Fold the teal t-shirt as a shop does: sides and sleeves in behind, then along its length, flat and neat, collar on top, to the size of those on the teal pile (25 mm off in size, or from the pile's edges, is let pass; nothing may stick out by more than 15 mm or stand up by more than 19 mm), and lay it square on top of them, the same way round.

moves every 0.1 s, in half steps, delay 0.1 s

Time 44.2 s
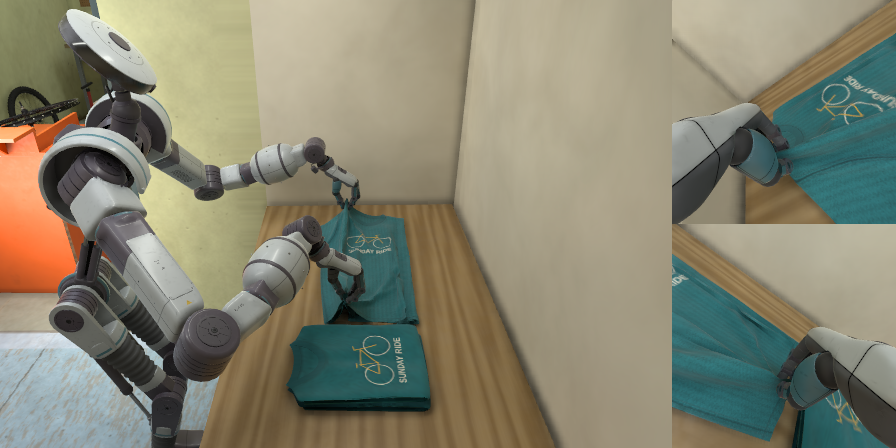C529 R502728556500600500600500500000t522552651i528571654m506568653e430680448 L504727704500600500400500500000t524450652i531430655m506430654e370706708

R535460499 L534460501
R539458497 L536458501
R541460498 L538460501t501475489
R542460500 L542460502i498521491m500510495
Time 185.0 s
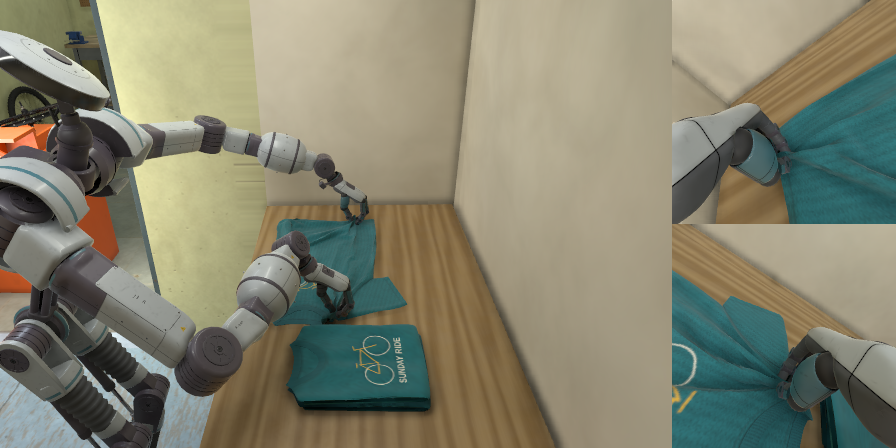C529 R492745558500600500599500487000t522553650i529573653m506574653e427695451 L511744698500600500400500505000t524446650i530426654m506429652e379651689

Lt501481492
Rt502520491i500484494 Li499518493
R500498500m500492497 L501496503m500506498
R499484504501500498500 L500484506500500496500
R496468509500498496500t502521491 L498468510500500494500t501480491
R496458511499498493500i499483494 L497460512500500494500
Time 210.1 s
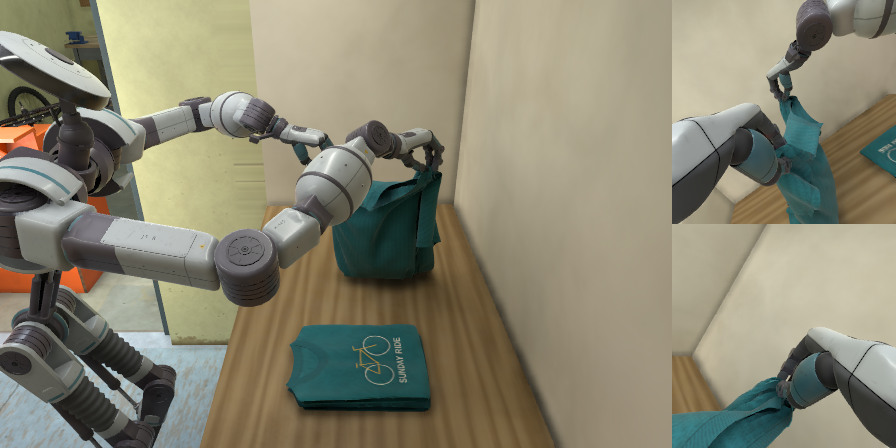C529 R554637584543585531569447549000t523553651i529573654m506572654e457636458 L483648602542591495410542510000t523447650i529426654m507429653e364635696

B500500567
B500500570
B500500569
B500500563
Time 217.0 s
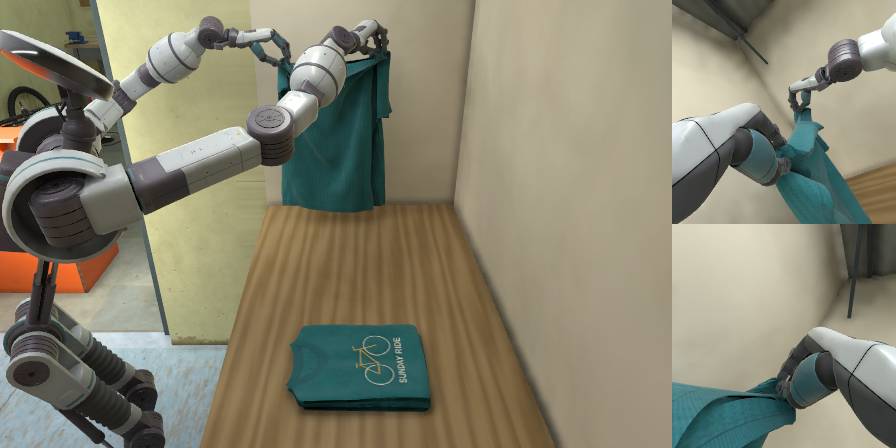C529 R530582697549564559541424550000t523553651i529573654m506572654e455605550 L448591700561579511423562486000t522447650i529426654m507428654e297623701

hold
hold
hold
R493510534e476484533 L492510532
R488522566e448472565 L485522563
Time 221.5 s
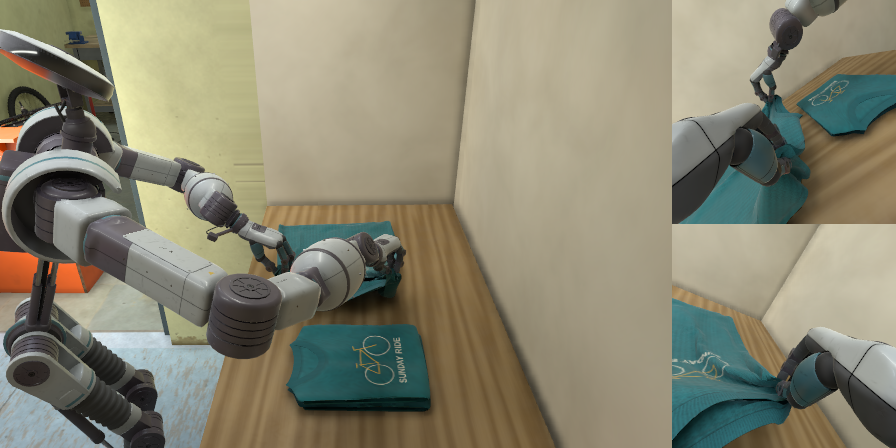C529 R533713554522593528559464573000t523553651i529573654m506571653e454642421 L451717562525597497404525513000t523447650i529426654m507428654e360687671

R501556439493504504500 L501550439501506507500t502479491e531534454
R502564460491504505500 L502560460501506507500e514526471
R500572503493504507500 L501564501500506506500e486514499
R503562541494504505500 L500560541500506506500e462498527
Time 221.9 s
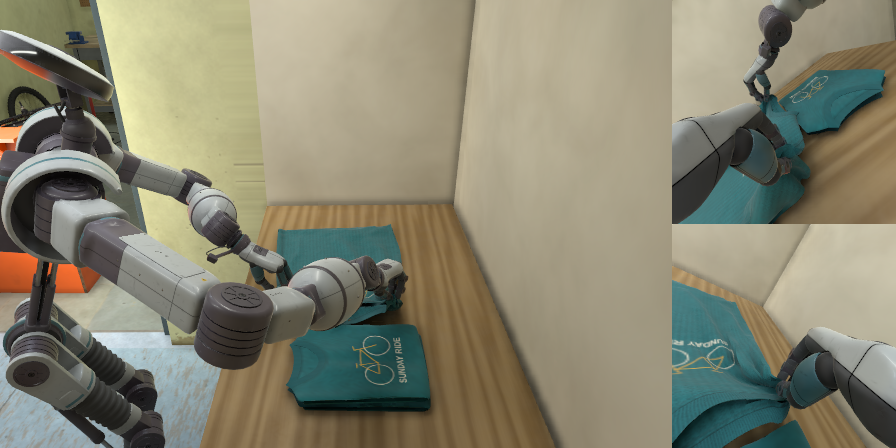C529 R533727545519595523562470572000t523553651i529573654m506571653e453645420 L451729553520598497404520518000t523447651i529426654m507429653e364693664

R499558564493504504500 L498558565e448488540
R500544565494504503500 L499544566499502501500
R498526542 L500526541499502501500
L499508514
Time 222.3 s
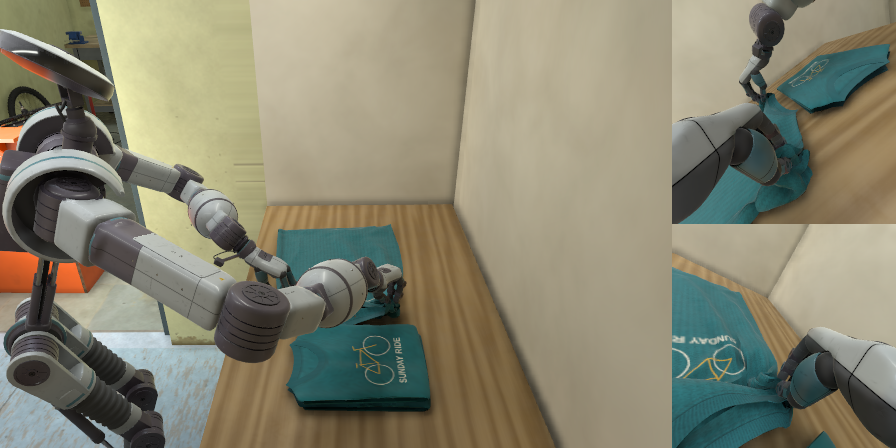C529 R533737558517597519564475572000t523553651i529573654m506571653e458652431 L451739566517598496404518520000t523447651i529426654m507429653e354690671

hold
hold
hold
hold
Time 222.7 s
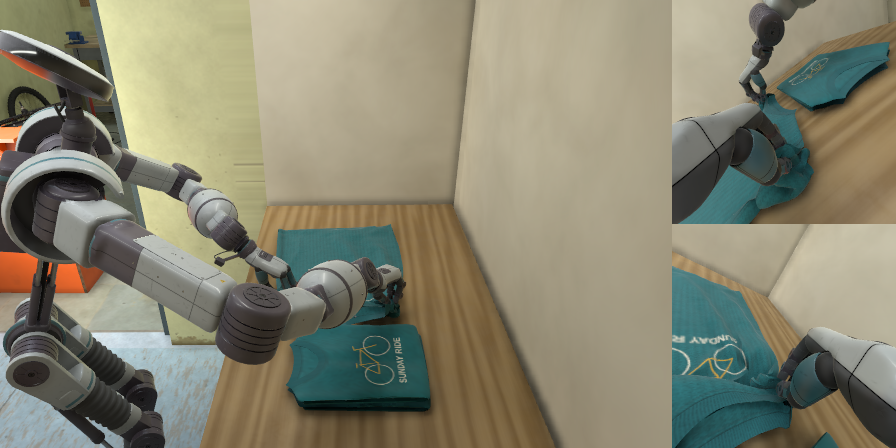C529 R533737557517597519564474572000t523553651i529573654m506571653e458652431 L451739565517598496404518520000t523447651i529426654m507429653e354690672

R501500504
L501500501
hold
hold
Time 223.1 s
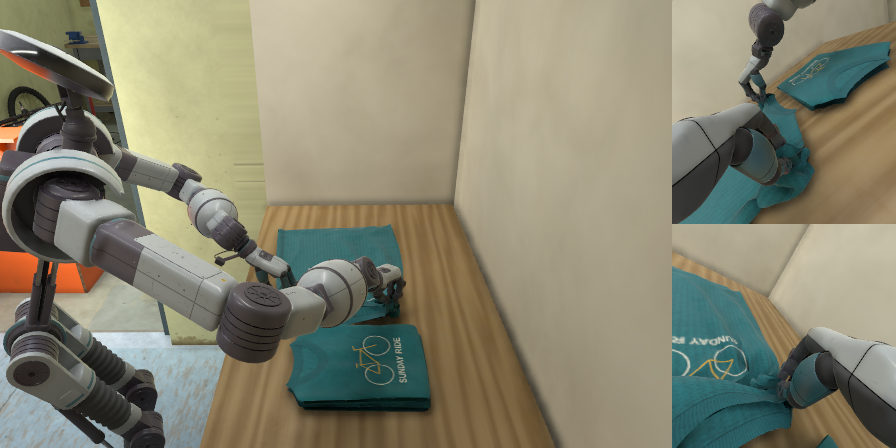C529 R533737558517597519564474572000t523553651i529573654m506571653e458653431 L451739566517598496404518520000t523447651i529426654m507429653e354690672

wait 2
E494502
E472507
E444515
E423521
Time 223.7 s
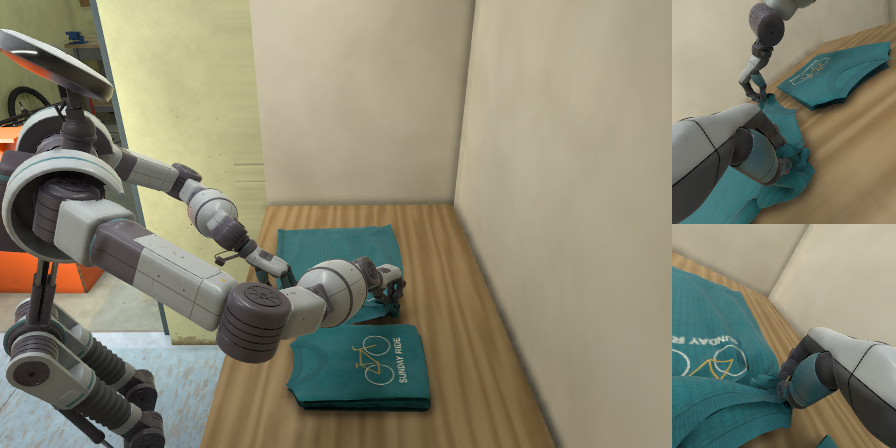C529 R533737558517597519564474572000t523553651i529573654m506571653e458653431 L451739566517598496404518520000t523447651i529426654m507429653e354690672

E423521
E444515
hold
hold
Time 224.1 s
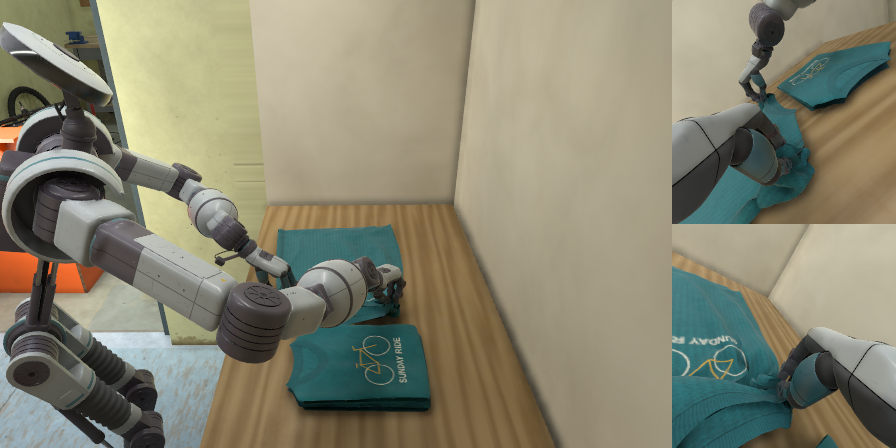C529 R533737558517597519564474572000t523553651i529573654m506571653e458653431 L451739566517598496404518520000t523447651i529426654m507429653e354690672

hold
hold
hold
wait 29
R500498487 L501502485501500503500
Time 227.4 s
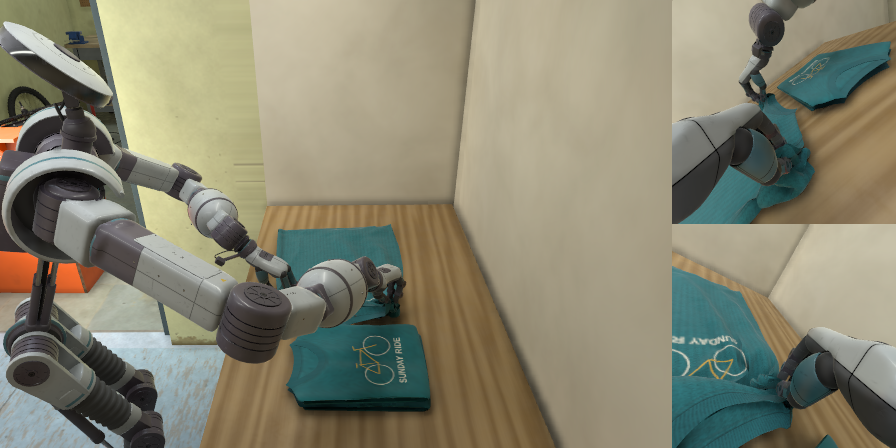C529 R533737558517597519564474572000t523553651i529573654m506571653e458653431 L451739566517598496404518520000t523447651i529426654m507429653e354690672

R500494471 L501504470502500505500
R501492456 L501506456502500505500
R502490450e488474465 L502506450503500508500e543512465
R501490447 L501506447503500508500e548510463
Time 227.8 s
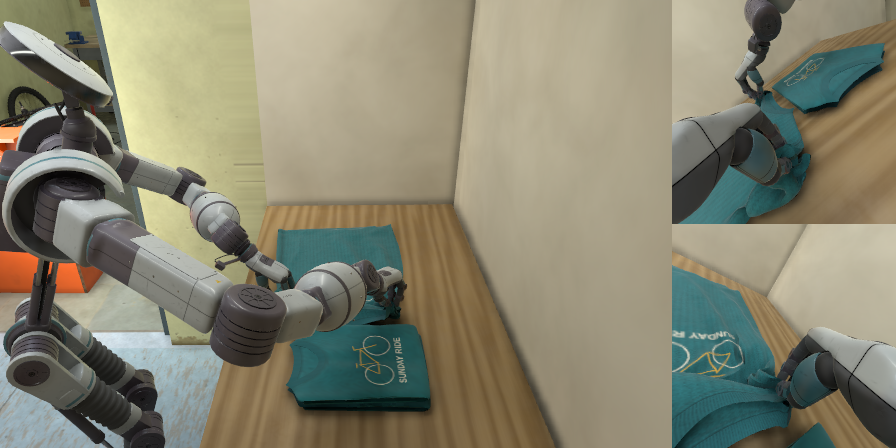C529 R533735549518597519564474572000t523553651i529573654m506571653e455649425 L451740557513599497403513520000t523447651i529426654m507429653e361693666

R502488450 L502504450503500508500
R499494455 L501508456501500507500
R501492465 L501506465501500507500i500520493
R500496480t501515494i501486495m500495498 L496506480501500507500t501486495i500516495m500506498
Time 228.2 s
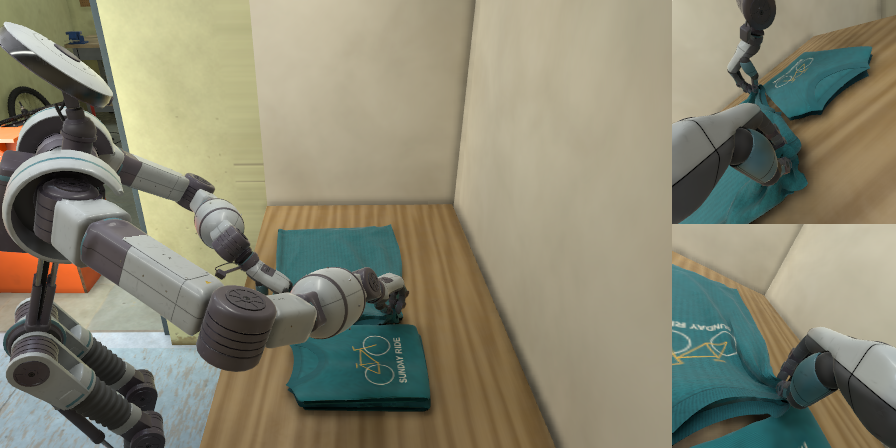C529 R533733540518597519564474572000t523553651i529573654m506571653e452645419 L451742548507600499402507520000t523447651i529426654m507429653e369696658

Rt499501500i501494499m500499500 L494506495501500507500t499500500i500506498m499501500
Rt498487502i501503501m500506501 L492504503t499512502i500498500m499495501
Rt497489502i500501501m500503501 L492502503t499510502i501500500m500498501
Rt498486502i500505501m500506501 L490500502t499513502i500496500m500495500
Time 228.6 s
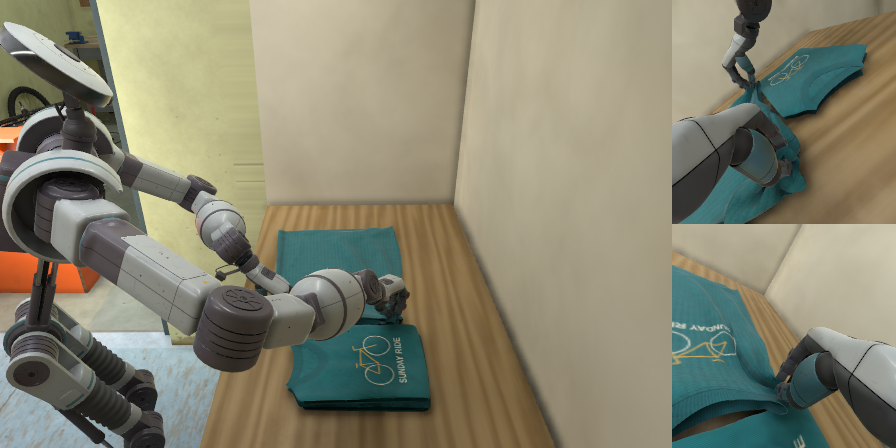C529 R533733539517597519564474572009t522544653i530574655m506574654e452645418 L450742548504600499402504520009t522456652i530426654m506426654e369696657

Rt499495501i500501500m500501500 L488500501t499505501i500498500m500498500
Rt500496500i500504500m500503500 L490500502t500505500i500495500m500495500
R500500500t500501500i500500499m500500499 L490500502t500501500i500499500m500499500
Rt500498500i500504500m500503500 L492500503t500503500i500496500m500496500
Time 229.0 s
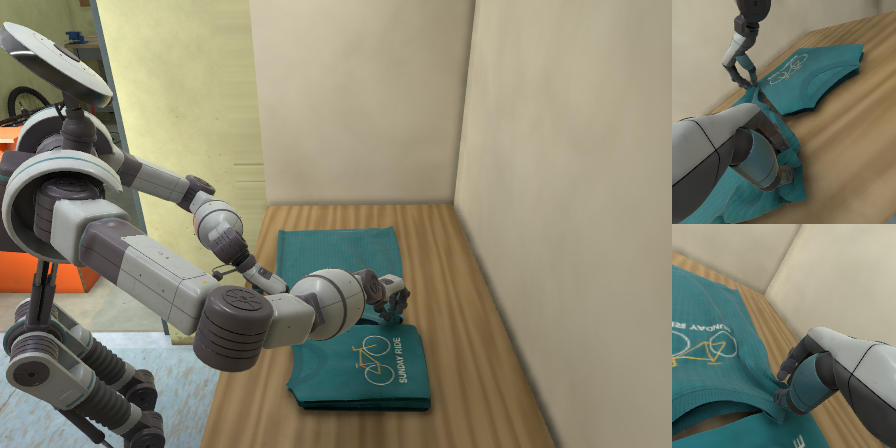C529 R533733539517597519564474572018t521538653i530577655m506577654e452645418 L447742548504600499402504520020t521462653i530422655m506422655e368696658

Rt500500499i500501500m500501500 L492500503t500501500i500499500m500499500
Rt500496499i500505500m500505500 L490500502t500504500i500495500m500496500
R500498500t500499500i500501500m500501500 L490500502t500502500i500499500m500499500
R500488500t500496500i500504500m500504500 L490500502t500505500i500496500m500496500e500494504
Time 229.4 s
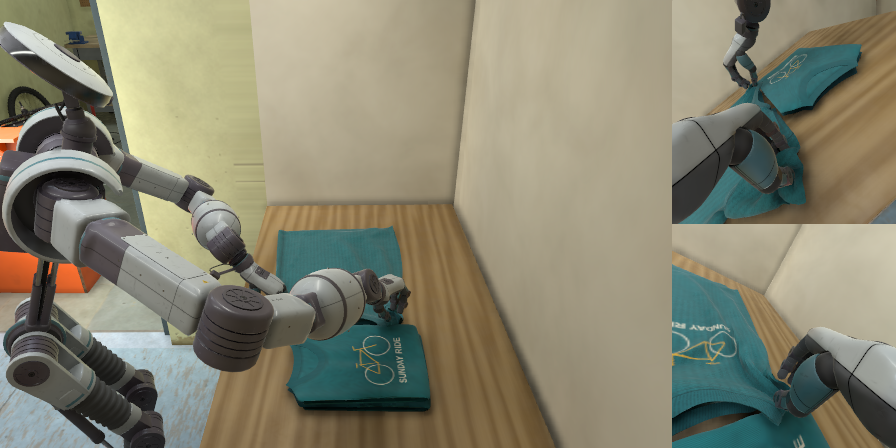C529 R533733539517597519564474572023t521536653i530580655m506580654e452645418 L445742548504600499402504520026t521465653i530418655m506419655e367697659

R500476500t500494500i500506500m500506500 L490500502t500501500i500499500m500499500
R500470500t500491500i500509500m500509500 L490500502t500504500i500496500m500496500
R500472500t500489500i500511500m500511500 L490502502t501501500i500499500m500499500
R500472500t500488500i500511500m500511500 L490500502t501505500i500497500m500496500
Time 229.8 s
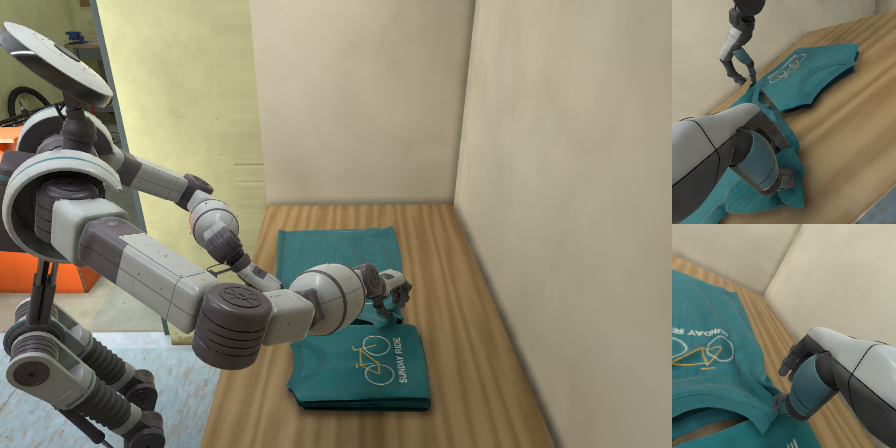C529 R533727539517597519564474572040t521528653i530589655m506589654e451642417 L443742549504600499402504520032t521468653i530415655m506416655e366696660

R500472500t500489500i500511500m500511500 L490500502t500501500i499500500m500499500
R500470500t500492500i500507500 L491500500t500504500i500497500m500496500
R500472500 L491500500t500506500i500494500m500494500
R499484502 Lt500510500i500491500m500490500
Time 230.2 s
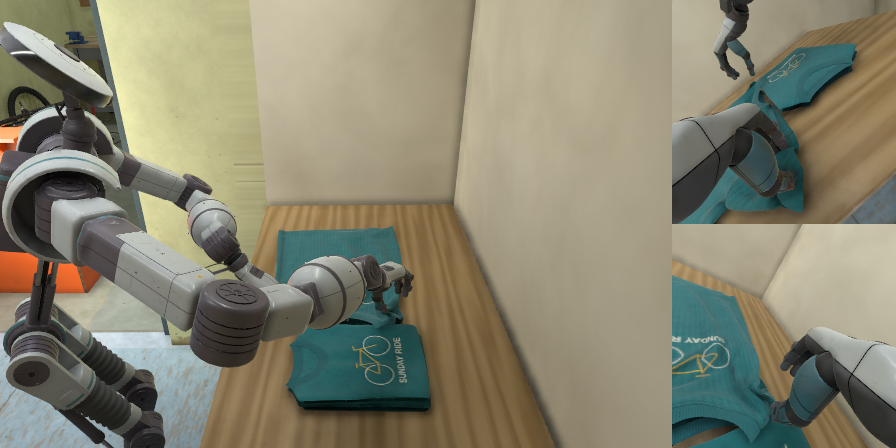C529 R533721539517597519564474572061t521517653i530599655m506599654e451639416 L441742549504600499402504520039t521472653i530412655m506412655e365696661

Lt500512500i500489500m500489500
Lt500512500i500489500m500488500
Lt500512500i500489500m500489500
Lt500511500i500489500m500489500
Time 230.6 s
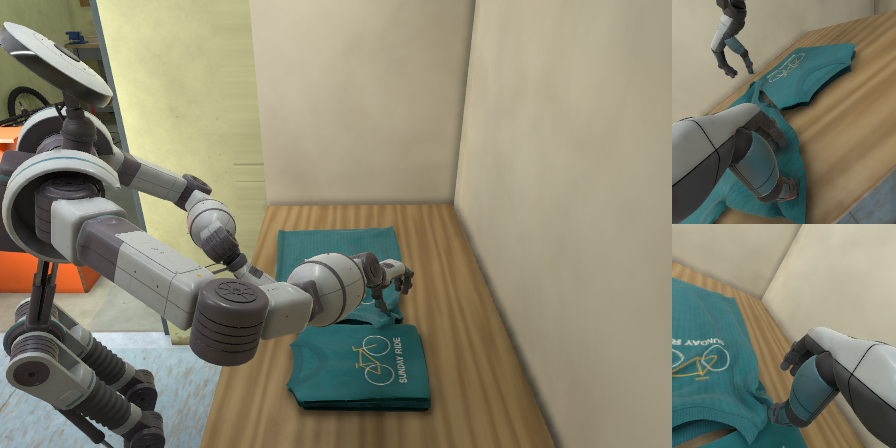C529 R533721539517597519564474572062t521517653i530599655m506599654e451639416 L441743549504600499402504520067t521485653i530398655m506398655e364696661

Lm500493500
R499500497
R500500496 L499498497
hold
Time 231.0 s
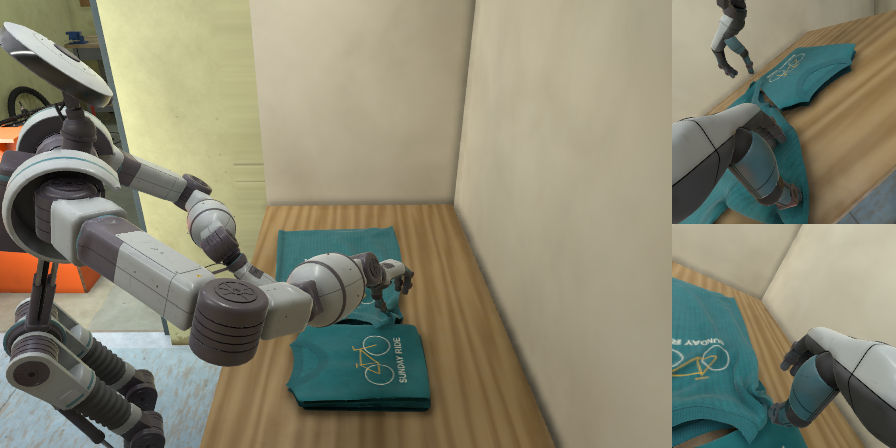C529 R533720539517597519564474572062t521517653i530599655m506599654e451639415 L441742549504600499402504520081t521493653i530391655m506391655e365696661

hold
hold
R494484499499504502500t500499500i500501500m500501500 L501482503t500502500i500499500m500499500
R490470498499506502500e495484491 L501462503500498500500
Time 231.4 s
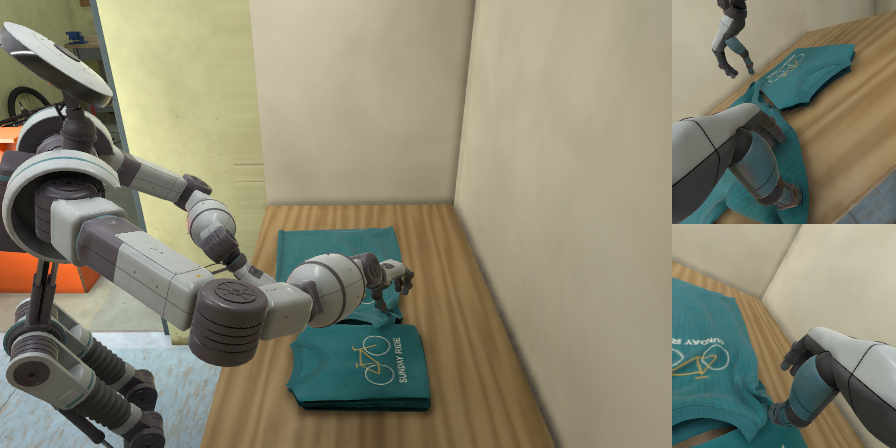C529 R533719538517597519565475571062t521517653i530599655m506600654e450639415 L441741549504600499402504520082t521493653i530391655m506391655e365696661

R486460496496508503500t500498500i500502500m500502500 L503450504t500502500i500498500m500498500
R482462496496510505500m500501500 L504448506502496501500m500498500
R479462497496512505500t500497500i500503500m500502500 L505444513501496503500t500503500i500497500m500496500e520474509
R474468499496514505500t500499500i500501500 L508444521499494502500t500502500i500498500m500498500e516468517
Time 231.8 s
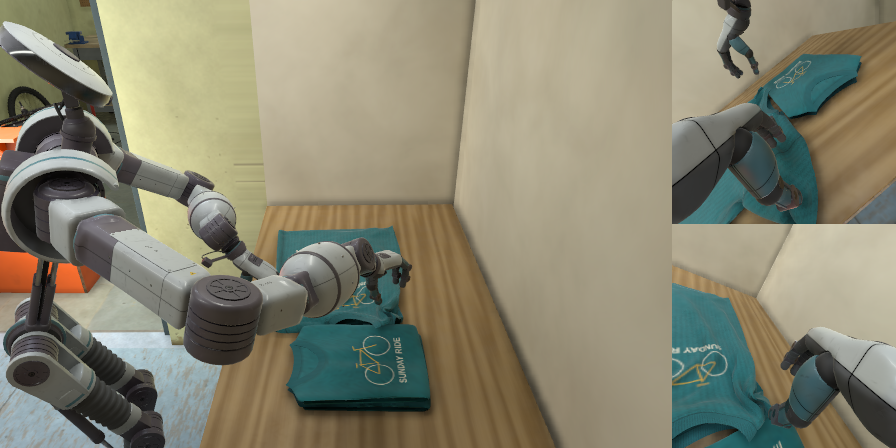C529 R529711537516598515571478567066t521515653i530601655m506601654e449636413 L442730551503600499402503518086t521495653i530389655m506389655e368692662

R470476503496514505500t500497500i500503500m500503500 L512448539500494500500t500504500i500496500m500496500
R467484504496514505500t500499500i500501500m500501500 L514458555501494503500t500502500i500498500m500498500
R469488505497514505500t500498500i500502500m500502500 L515464567t500503500i500497500m500497500
R471492504498512504500 L514470573500496500500
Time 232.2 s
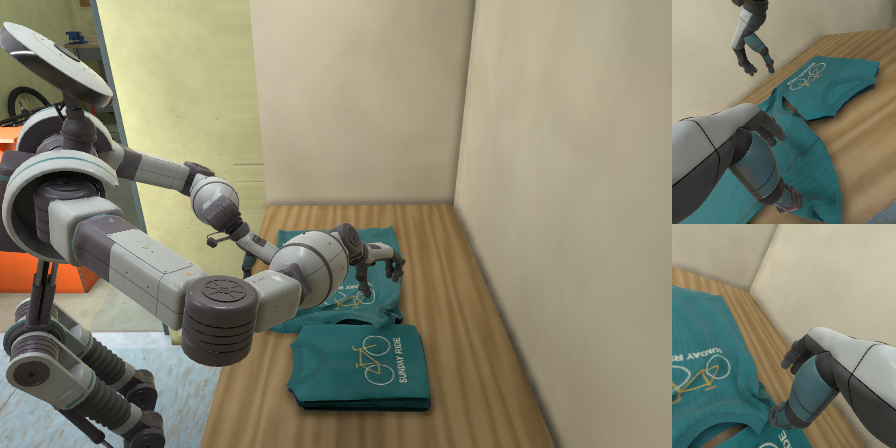C529 R522707538514598511579482559070t521513653i530603655m506603654e448635412 L444720561502600500401502514093t521498653i530385655m505385655e366684669

R471494504496510503500t500498500i500502500m500502500 L518472579500494500500t500503500i500497500m500497500e464460547
R471494504496510503500 L518476584
R474494503498510504500t500498500i500502500m500502500 L518478588501496503500t500503500i500497500m500497500
R474496503497510505500 L517482590501494503500
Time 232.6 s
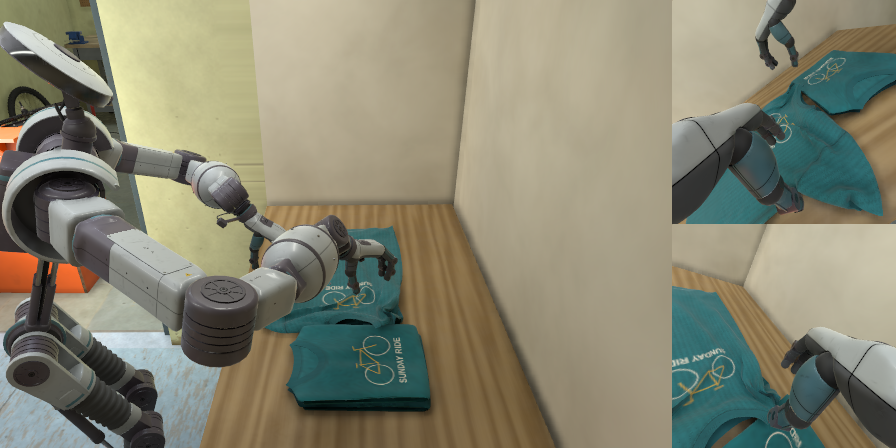C529 R516705538513599509584485553073t521511653i530605655m506605654e448635412 L448714580502600500401502511099t521502653i530382655m505382655e357676679

R476494504498510504500t500498500i500502500 L518484593t501502500i500498500m500498500
R473494505498512504500 L517486594500496500500t501502500i500498500m500498500e448460540
R471496504496512503500t500498500m500502500 L516488596500494500500m500498500e450460536
R471498504496510503500i500501500 L517488599499494502500t500502500i500498500m500498500e452464532
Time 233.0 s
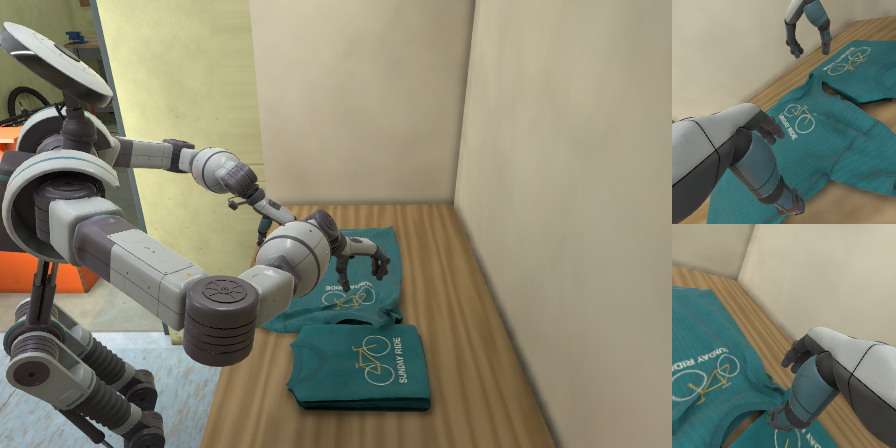C529 R510704539511599506588488545076t521510653i530607655m506606654e449636413 L452711600501600500400501507104t522504653i530379655m505380655e346668687

R471500504497510505500t500498500i500502500 L516492598499496502500t500502500m500498500e451470528
R471498504497512505500 L518494597500496500500i500498500m500498500e456472523
R469498505498512504500m500501500 L516498596500494500500t500502500m500498500
R465502508498514504500t500499500m500502500e511498514 L514502597500494500500i500498500m500498500
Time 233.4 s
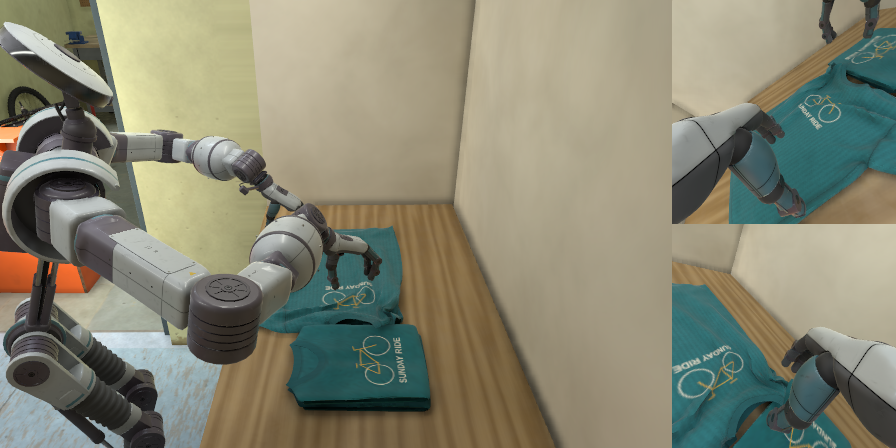C529 R503704540508600504592491538079t521508653i530608655m505608654e450636414 L455710622500600500400500503109t521507653i530377655m505378655e337662693

R465504508498514504500t500499500i500501500 L515504595500494500500t500502500m500498500
R467504509498514504500t500498500 L515508594i500499500m500498500
R467510509497514505500i500501500 L513514590502496501500t500502500i500499500
R468510511497512505500i500501500m500501500 L512518587502494501500i500498500m501498500
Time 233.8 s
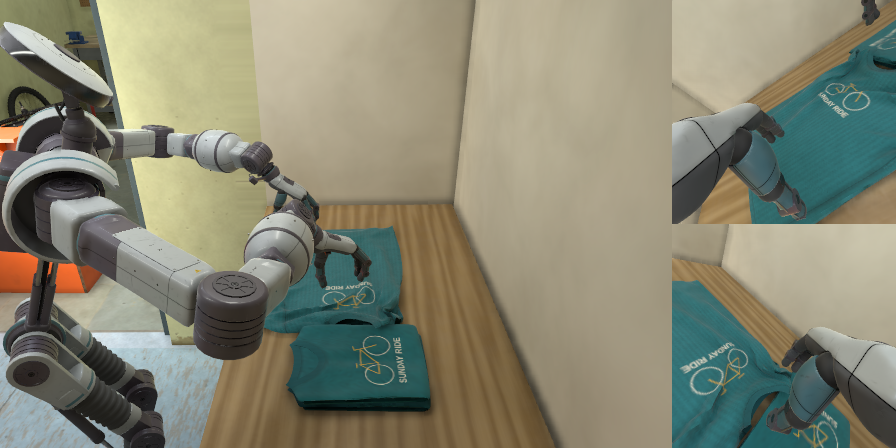C529 R496705542506600502596494527082t521507653i530609655m505609654e453637418 L458711642500600500400500500113t521509653i530375655m505376655e329659695

R470510512498512504500 L513520584501494498500t500501500e480490506
R471510510498512504500t500499500i500501500 L512520578501496498500t500501500i500499500m500498500e484490506
R471512510498512504500 L511520576501496498500e488494503
R473512510498510504500i500501500m500501501 L509524570500496500500t500501500i500499500m500498500
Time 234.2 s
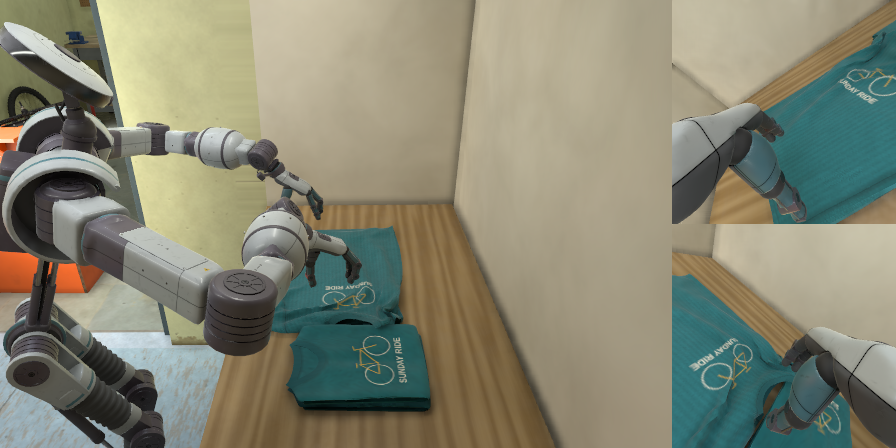C529 R489708544503600501598496518084t521506653i530610655m505610654e455639422 L461716660500600500400500497116t521510653i530373655m506374655e326657696

R477512511498510504500 L509524564500496500500t500501500
R477512511498510504500 L508524559t500501500
R478510509499508502500 L509522555501496498500
R481510508499506502500t500499500i500501500m500501500 L506522552t500501500i500498500m500499500
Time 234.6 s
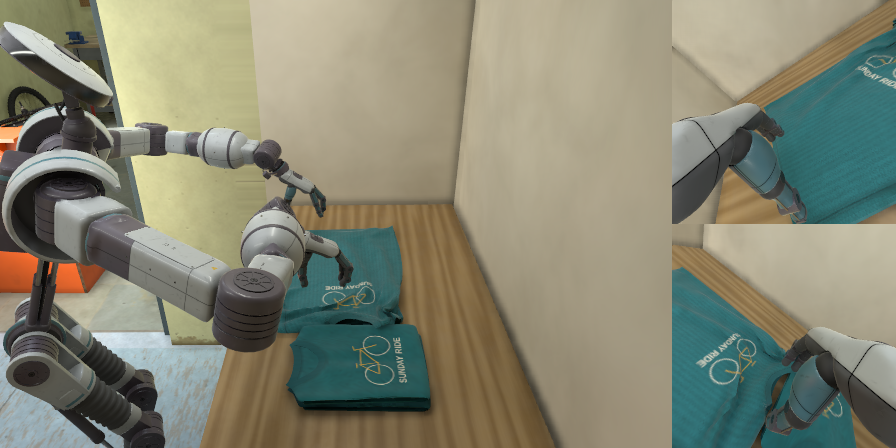C529 R484710546502600500599498511085t521506653i530610655m505611655e458641427 L463721673500600499400500494118t521512653i530374655m506373655e325658696

R483510508499506502500 L505522545i500498499
R486508507499506502500 L504518539502498501500
R491506505499504502500 L503510521
L501502507
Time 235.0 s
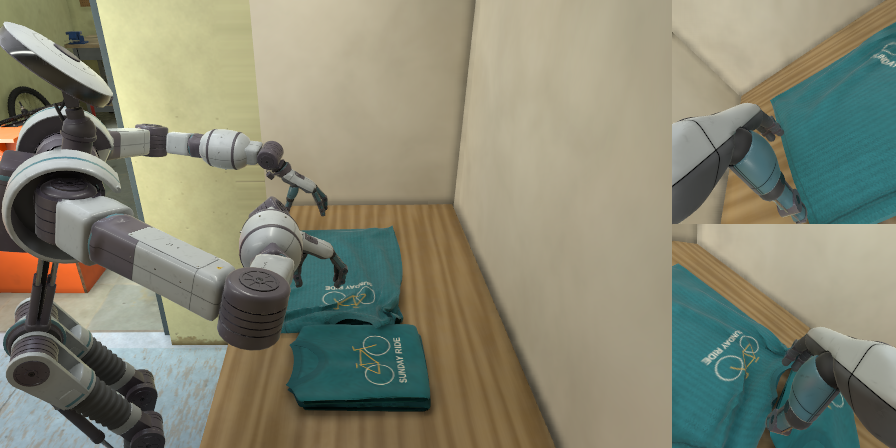C529 R481712547500600500600500507086t521505653i530611655m505612655e459643430 L464725681500600500400500493119t521512652i530373654m506372655e325659696

hold
hold
hold
hold
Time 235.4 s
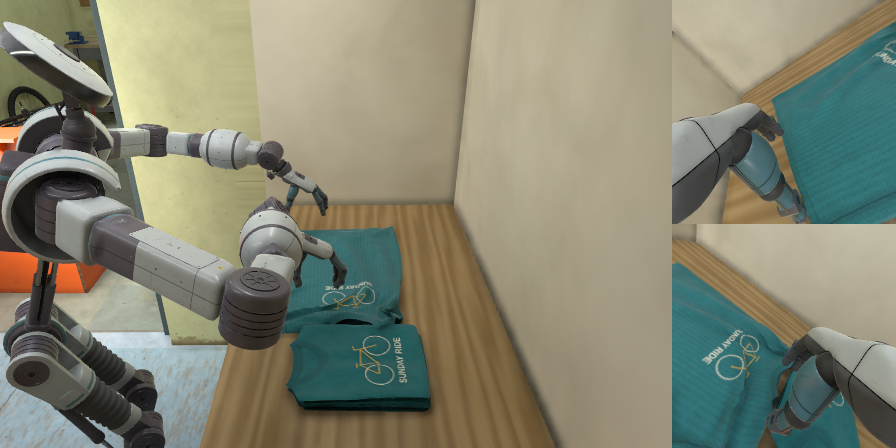C529 R481712547500600500600500507086t521505653i530611655m505612655e459643430 L464724681500600500400500493119t521512652i530372654m506372655e325659696

L505508498
L511516496
L515524496
L516528499501500498500
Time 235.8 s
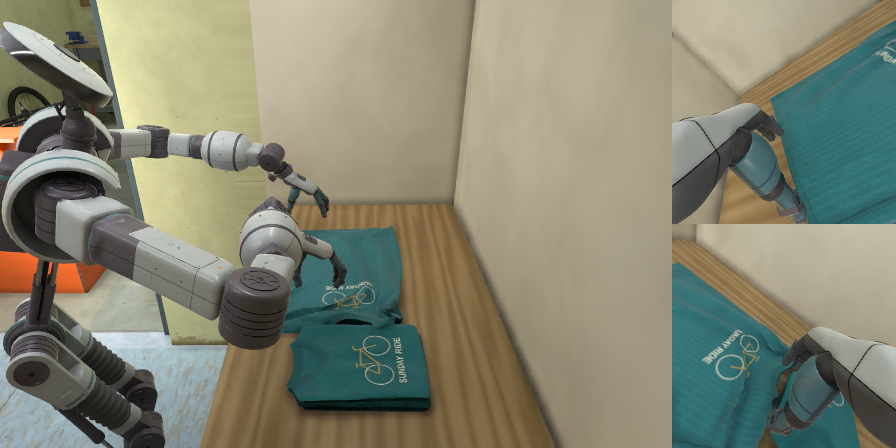C529 R481712547500600500600500507086t521505653i530611655m505612655e459643430 L466727681500600500400500493119t521512652i530372654m506372655e327660695

L515534496e514510493
L515538496e516512494
Re502494501 L512540499e512516493
L506544496e508520493
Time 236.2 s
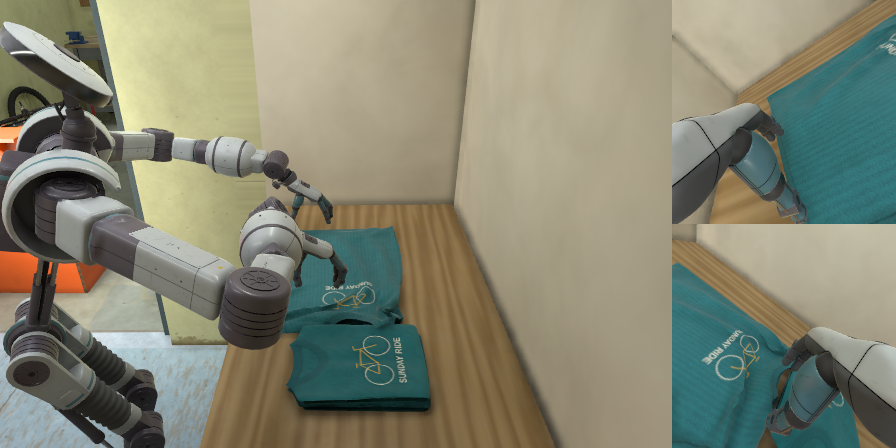C529 R481712547500600500600500507086t521505653i530611655m505612655e459643430 L469736680500600500400500493119t521512652i530372654m506372655e330664693

L505536498499500497500e505516494
L502536496e503516493
L502526501e503510495
L502522501
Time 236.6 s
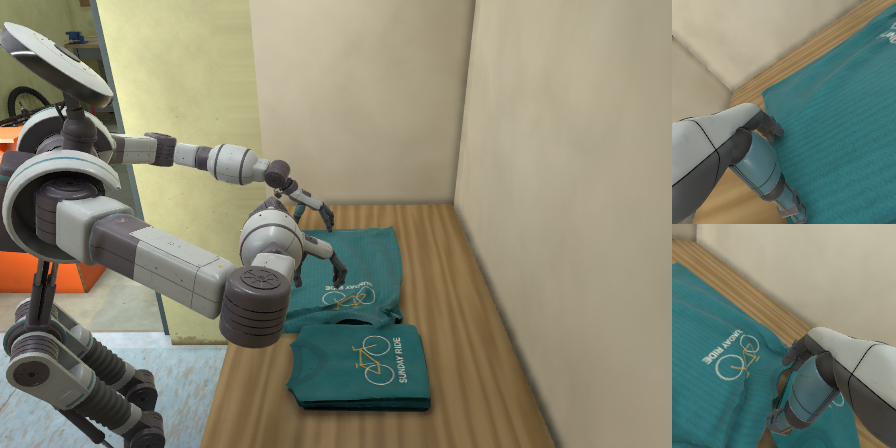C529 R481711547500600500600500507086t521505653i530611655m505612655e459642430 L470743680501600500400501493119t521512652i530372654m506372655e332666692

hold
L498506499
hold
hold
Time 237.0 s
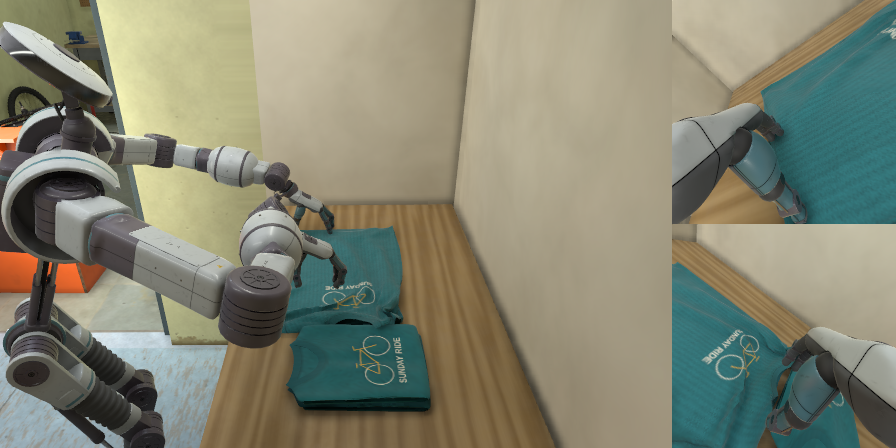C529 R481712547500600500600500507086t521505653i530611655m505612655e459642430 L470744680502600500400502493119t521512652i530372654m506371654e331667692

hold
hold
hold
hold
Lt501501500
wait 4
Lt500499500
hold
hold
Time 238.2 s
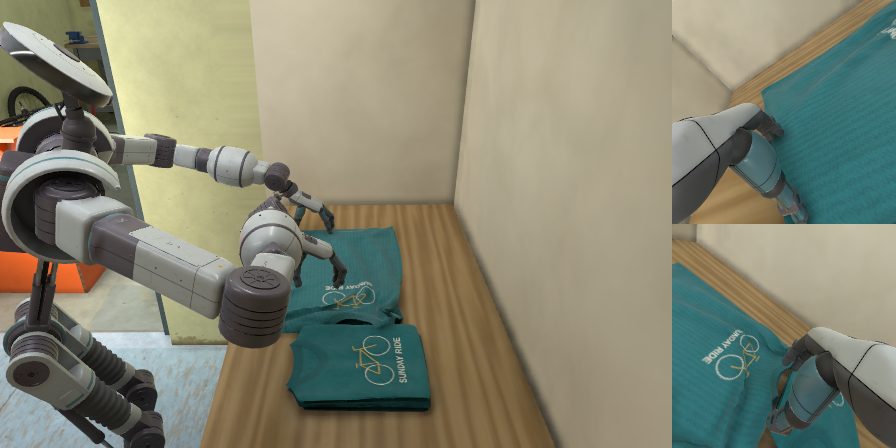C529 R481712547500600500600500507086t521505653i530611655m505612655e459643430 L470744680502600500400502493119t522512652i530372654m506371654e331667692

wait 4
Lt500498501i500501501
Li500503501
Lt500494502i499505501m500502500
Lt500490503i499507502m500503501
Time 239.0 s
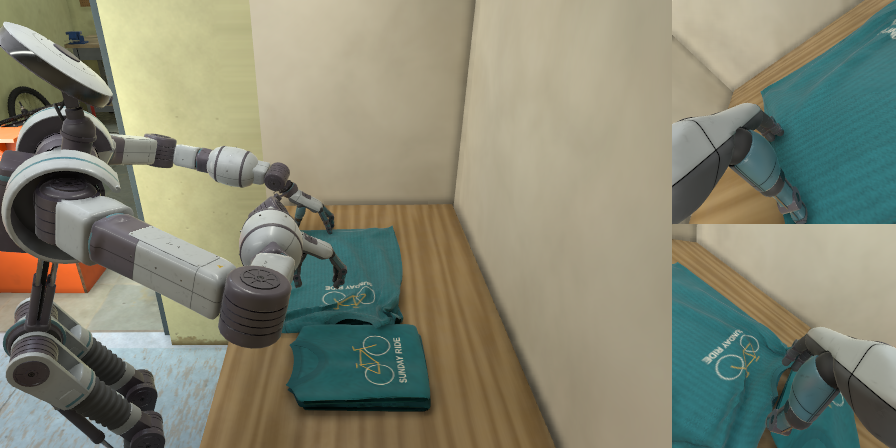C529 R481712547500600500600500507086t521505653i530611655m505612655e459642430 L470744680502600500400502493118t521511653i530374655m506371654e331667692

Lt500486503i500509502m500505501
Lt500477504i500513502m500508501
Lt501470503i500518502m500511500
L500508500t501473502i500515501m500509500
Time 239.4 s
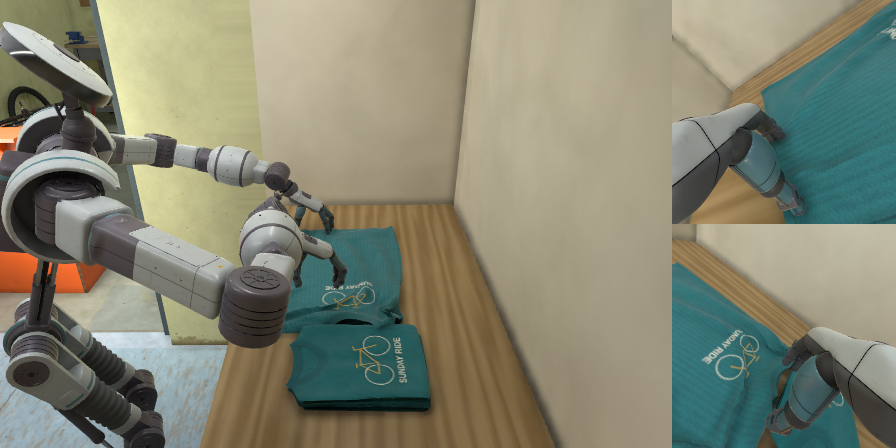C529 R481712547500600500600500507086t521505653i530611655m505612655e459642430 L470743680501600500400501493097t521498656i530385657m506377655e332667692

Lt501478500i500512500m500507500
Lt501485498i500508499m500505500
Lt501488498i500507499m500505500
L500510500t501490497i500506499m500505500
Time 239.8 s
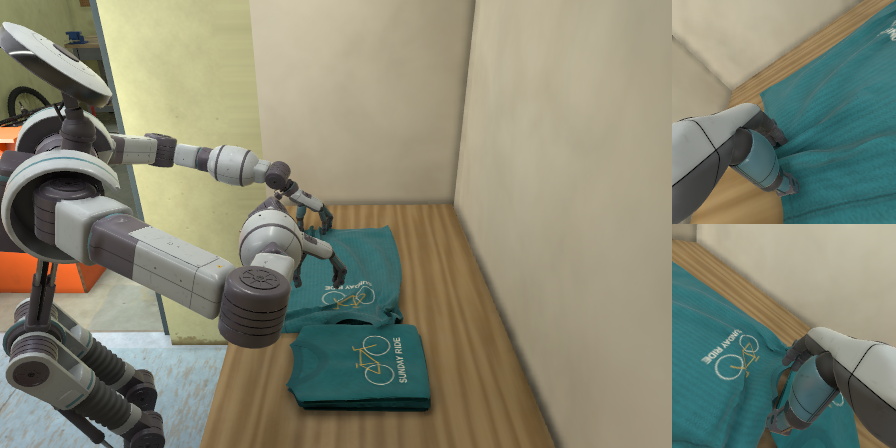C529 R481712547500600500600500507086t521505653i530611655m505612655e459643430 L470743680501600500400501493063t521476656i530399657m506386655e332667692

Lt502482494i500521495m500517498
Lt502476492i500525495m500527497
Lt501492496i500513497m500516498
Lt499521502i500485501m500495501
